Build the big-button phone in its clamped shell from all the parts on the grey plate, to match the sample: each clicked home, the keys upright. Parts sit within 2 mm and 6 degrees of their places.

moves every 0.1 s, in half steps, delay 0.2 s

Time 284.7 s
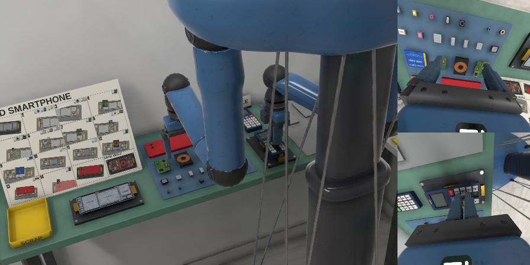C534 R539731575500600500533500406010e602685528 L467724563500600500406500467094e498685492

R494506497
R497508500
R500508500
R500506500
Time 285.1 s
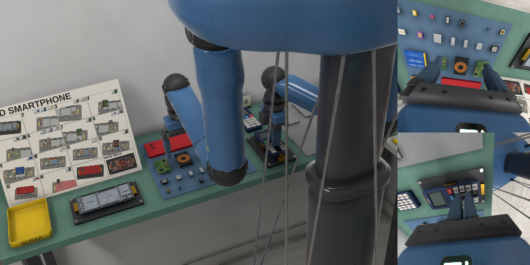C534 R538732575500600500533500406010e602685529 L467724563500600500406500467094e498685492

R500508500
R500510500
R500512500
hold
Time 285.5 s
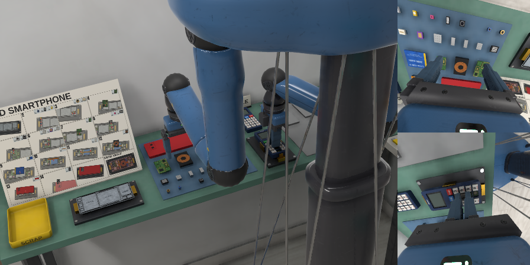C534 R538733575500600500533500406010e602685529 L467724563500600500406500467094e498685492

hold
R500504500
R500502500500500500515
R500502500500500500506
hold
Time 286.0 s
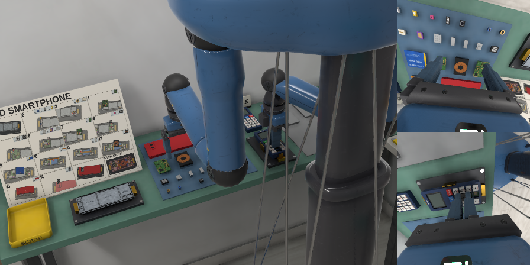C534 R538733575500600500533500406010e602685528 L467725563500600500406500467094e498685492

hold
R500500500
R500496500
R499492501
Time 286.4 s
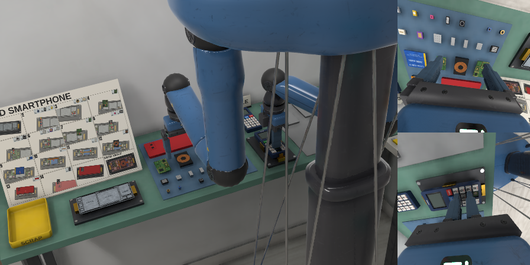C534 R538733575500600500533500406016e602685528 L467724563500600500406500467094e498685492

R496492513
R493498521
R496508516
R499516504
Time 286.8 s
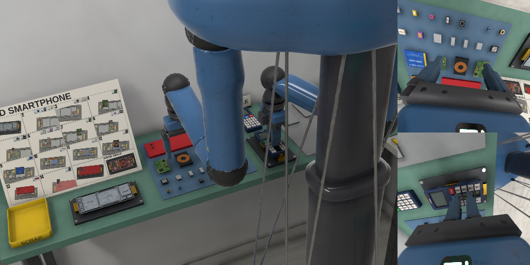C534 R537732577500600500533500406016e601685529 L467724563500600500406500467094e498685492

R500512500
hold
hold
hold
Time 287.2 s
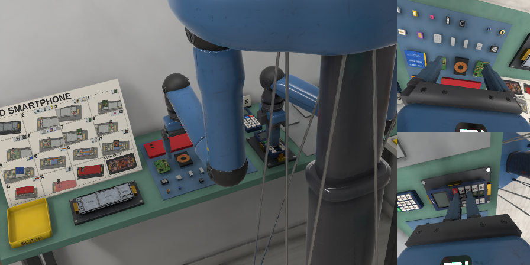C534 R537733578500600500533500406016e600685530 L467724563500600500406500467094e498685492

R500498500
R504488501500502500500
R514480508500514500500
R530478518500532500507
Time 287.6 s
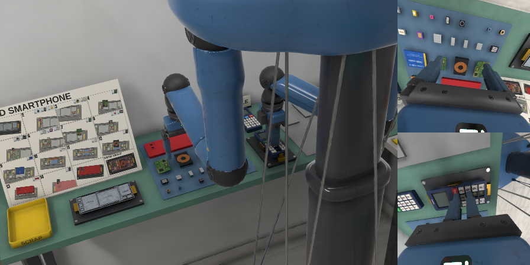C534 R537733578500600500533500406016e600685530 L467725563500600500406500467094e498685492

R556482534500560500500
R579490550500584500500
R592496557500596500500
R598500560500600500500
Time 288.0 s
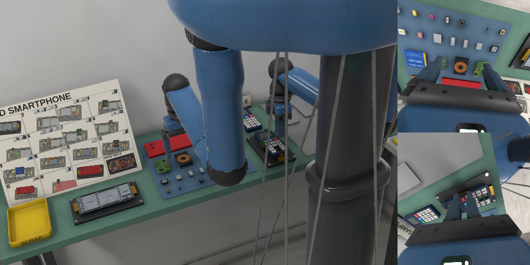C534 R546729584500600500499500400016e601685529 L467724563500600500406500467094e498685492

R598500563501602499500
R596498561500604497500
R596498561500604497500
R599502561500602497500
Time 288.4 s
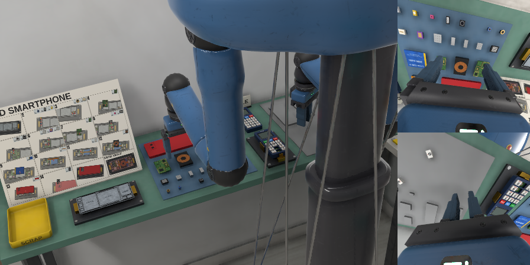C534 R567729597499600500430499429023e601685526 L467724563500600500406500467094e498685492

R598504563501602499500
R596510561501602499500
R585520553500590497500
R569528544500572497500
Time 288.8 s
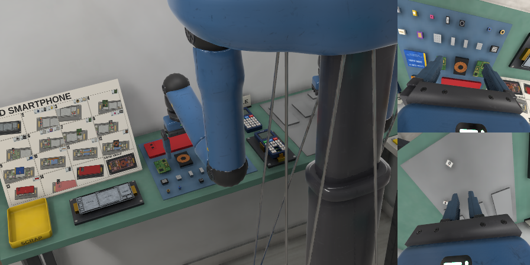C534 R588729611499600500400499500023e598685532 L467724563500600500406500467094e498685492

R542528529501544499500
R519524512501518499500
R506514503501506499500
hold
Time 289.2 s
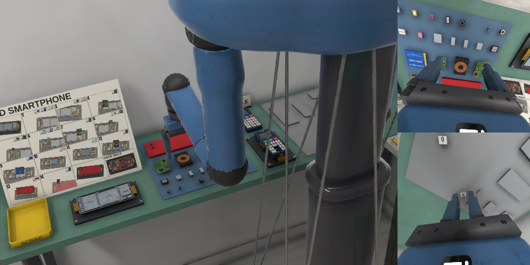C534 R601735619499600500410499544023e599685539 L467724563500600500406500467094e498685492

hold
hold
hold
R499510501
R499518501
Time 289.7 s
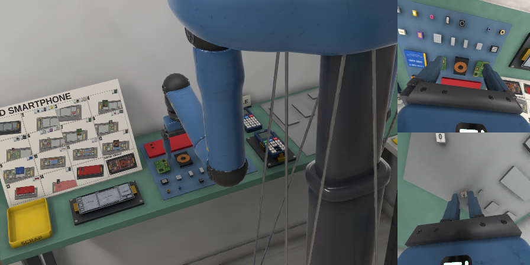C534 R601736619500600500411500545023e599685539 L467724563500600500406500467094e498685492

R500518500
R500514500
R500508500
hold
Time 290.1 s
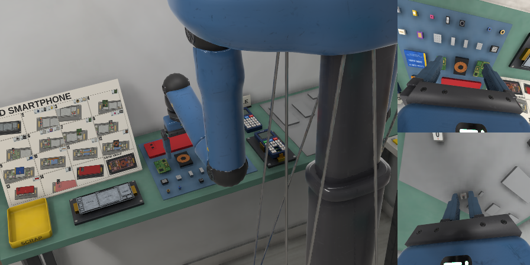C534 R601739619500600500411500545023e599685539 L467724563500600500406500467094e498685492

hold
R500500500500500500486
hold
hold
R500498500
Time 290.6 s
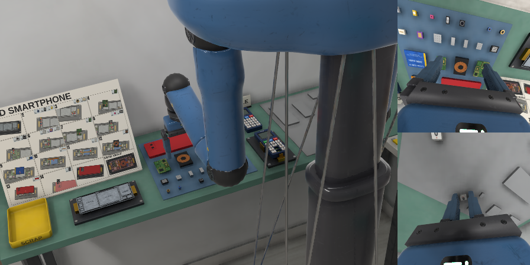C534 R601741619500600500411500545023e599685539 L467724563500600500406500467094e498685492

hold
hold
R500500500500500500495
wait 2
R500478500
R497458497500498500500
R487452488500494500500
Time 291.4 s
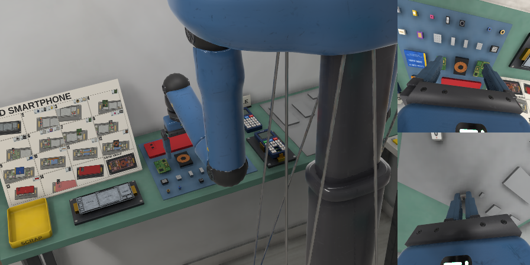C534 R601740619500600500411500545013e599685539 L467724563500600500406500467094e498685492

R471456475500490500500
R445468459500480500500
R422484442499472499500
R412492433499468501500
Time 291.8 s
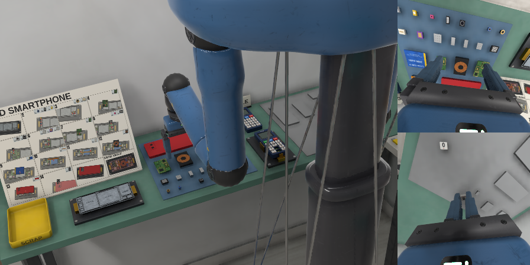C534 R598731616500600501409500541013e598685537 L467724563500600500406500467094e498685492

R409498430499466501500
R406502430499464501500
R405502429499464501500
R405500429499466501500
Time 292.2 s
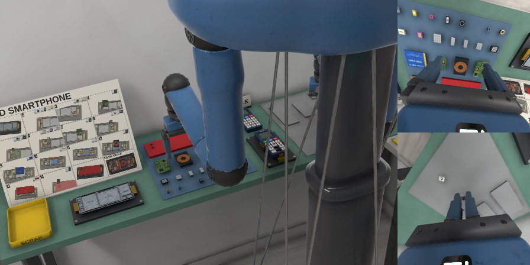C534 R580728602501600500402501519013e599685527 L467724563500600500406500467094e498685492

R405500429499466501500
R406502430499464501500
R409504430499466501500
R418508438497470503500
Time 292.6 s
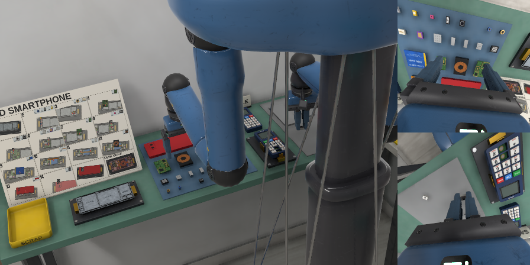C534 R559728587501600501400501492013e604685523 L467724563500600500406500467094e498685492

R434510451497476503500
R460510470499486501500
R481508488499494501500
hold
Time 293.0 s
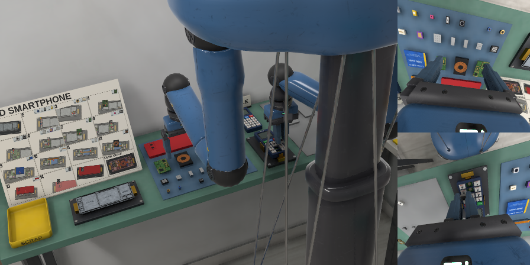C534 R541730573501600500405501470013e604685527 L467724563500600500406500467094e498685492

R497502500
hold
R500500500
hold
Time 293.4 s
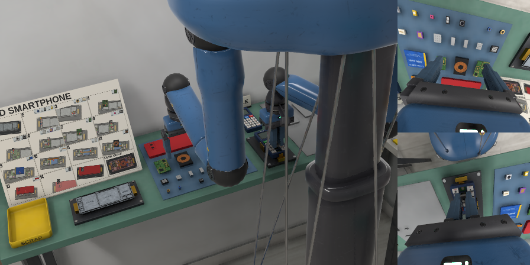C534 R539731572500600500406500467013e604685527 L467724563500600500406500467094e498685492

hold
R500504500
R501508499
R501510499
R500508500
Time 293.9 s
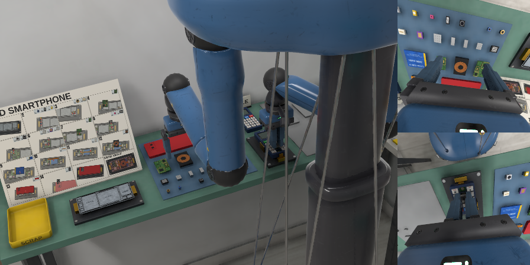C534 R539732572500600500406500467013e604685527 L467724563500600500406500467094e498685492

R500508500
R500510500
hold
R500508500500498500500
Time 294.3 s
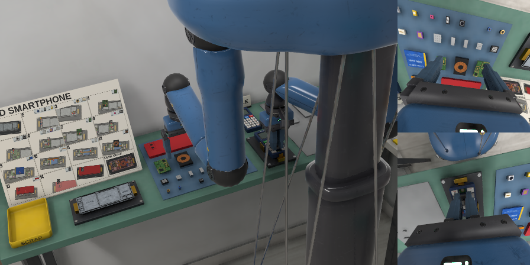C534 R539733572500600500406500467013e604685527 L467724563500600500406500467094e498685492

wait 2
R500504500
R500502500500500500515
R500502500500500500506
hold
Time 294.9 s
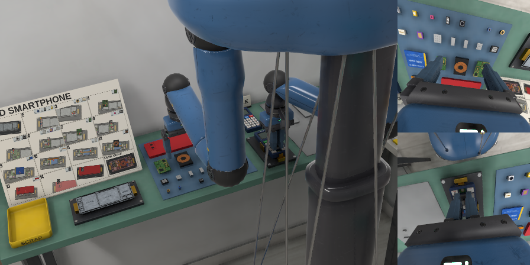C534 R539733572500600500406500467013e604685527 L467724563500600500406500467094e498685492

hold
hold
hold
R500500500
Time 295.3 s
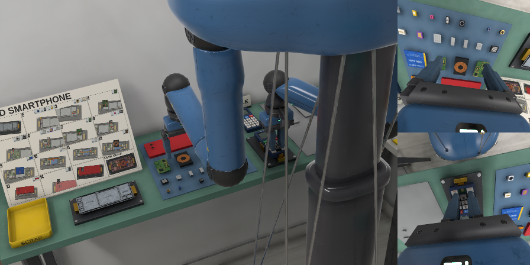C534 R539733572500600500406500467020e604685527 L467724563500600500406500467094e498685492

R500496500
R503492500
R513492504
R523498508
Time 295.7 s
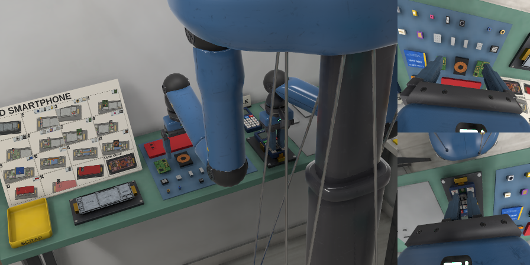C534 R539733572500600500406500467019e604685527 L467724563500600500406500467094e498685492

R519508507
R507516501
R500512500
hold
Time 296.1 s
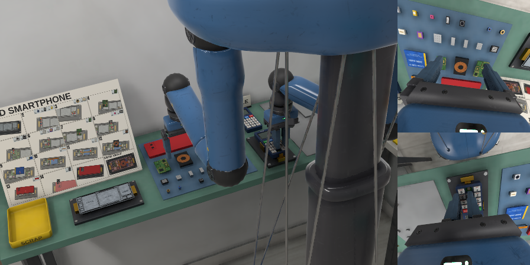C534 R542733573500600500406500467019e606685525 L467724563500600500406500467094e498685492

hold
R500498500
R503488500500498500500
R510478504500486500500
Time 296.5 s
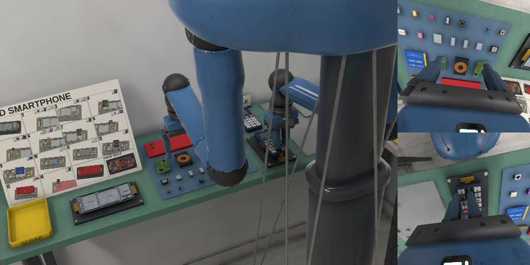C534 R542733573500600500406500467020e606685525 L467724563500600500406500467094e498685492

R523476508500472500504
R544484515500448500500
R561492523500426500500
R569496527500416500500
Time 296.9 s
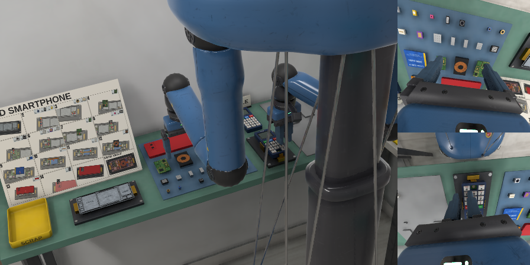C534 R546729574500600500412500452019e607685524 L467724563500600500406500467094e498685492

R571498527501412499500
R571500527501414499500
R570500525501416499500
R569500527501416499500
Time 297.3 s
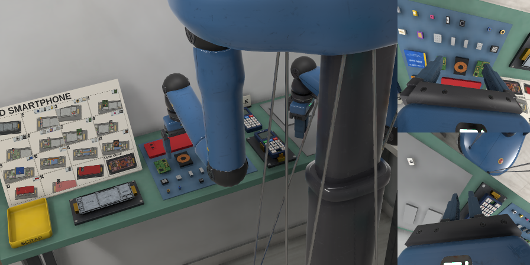C534 R561728580499600500459499409023e609684518 L467724563500600500406500467094e498685492

R569500527501416499500
R570502525501416499500
R570506525501416499500
R566512527501418499500
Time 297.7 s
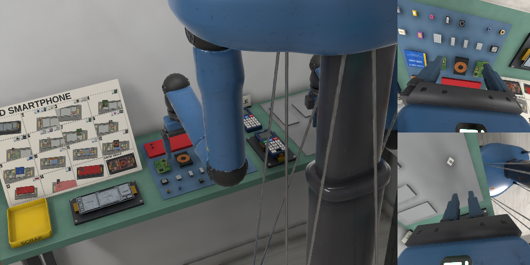C534 R577729586499600499522500402023e606683513 L467724563500600500406500467094e498685492

R559522523501428499500
R547530517501444499500
R527530512501468499500
R510522504501486499500
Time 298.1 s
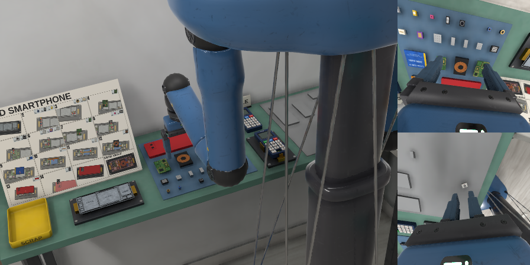C534 R590732591499600499571500430023e601683512 L467724563500600500406500467094e498685492

R503510500
hold
R500500500
hold
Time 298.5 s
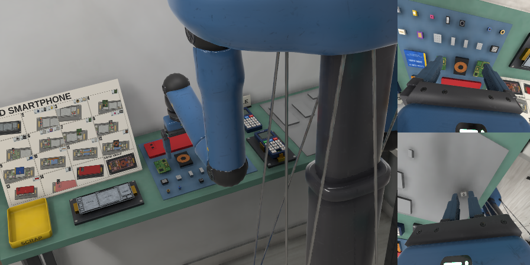C534 R593736591500600500578500438023e600683512 L467724563500600500406500467094e498685492

hold
R501510501500502500500
R501520501500504500500
R500518500
R500512500
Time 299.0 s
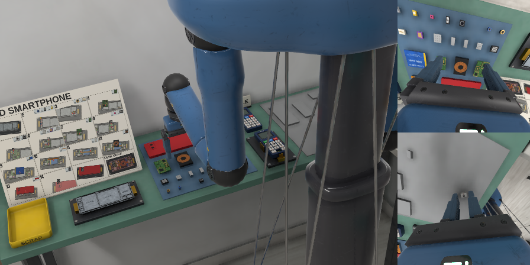C534 R593738592500600500578500437023e600683512 L467724563500600500406500467094e498685492

R500508500
hold
hold
R500498500500500500486
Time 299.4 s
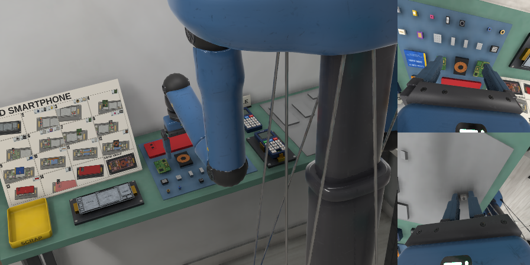C534 R593741592500600500577500437023e600683512 L467724563500600500406500467094e498685492

hold
hold
hold
hold
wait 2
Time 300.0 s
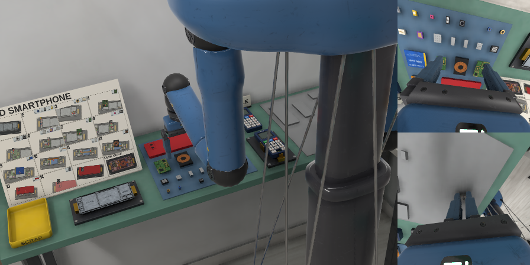C534 R593740592500600500577500437014e600683512 L467724563500600500406500467094e498685492

R500500500500500500495
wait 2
R500480500
R499458499500504500500
R489452495500514500500
R476456488500528500500
R454470478500552500500
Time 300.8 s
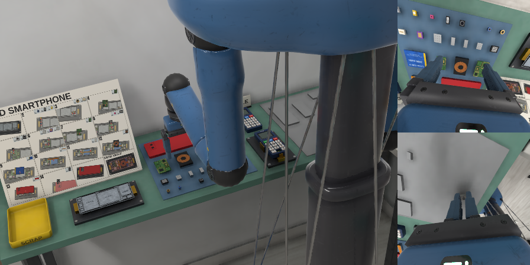C534 R593736592500600500576500436013e600683512 L467724563500600500406500467094e498685492

R436484472499572501500
R430492469499580501500
R430496469499580501500
R430500469499580501500
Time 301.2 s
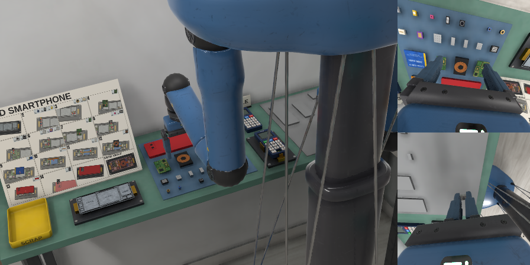C534 R583729587500600500548500412013e604683511 L467724563500600500406500467094e498685492

R430502469499580501500
R430502469499580501500
R430500469500582503500
R427500469501584501500
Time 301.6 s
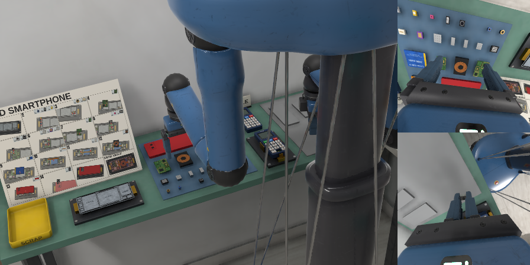C534 R568728580501600500488500401013e609683514 L467724563500600500406500467094e498685492

R426502468499584501500
R429504468499580501500
R436506472499574501500
R446508479499562501500
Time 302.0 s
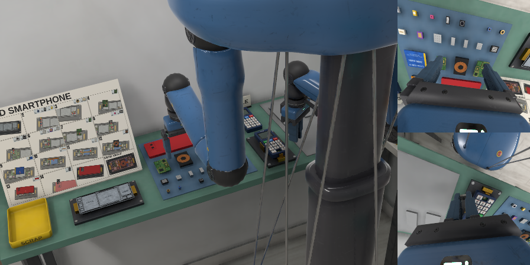C534 R552729573501600501431501427013e610684520 L467724563500600500406500467094e498685492

R466508487499540501500
R484508493500518503500
hold
hold
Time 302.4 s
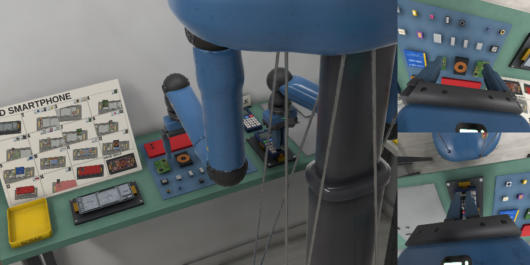C534 R541730568501600500407501464013e607685526 L467724563500600500406500467094e498685492

hold
hold
hold
R500504500
R500510500
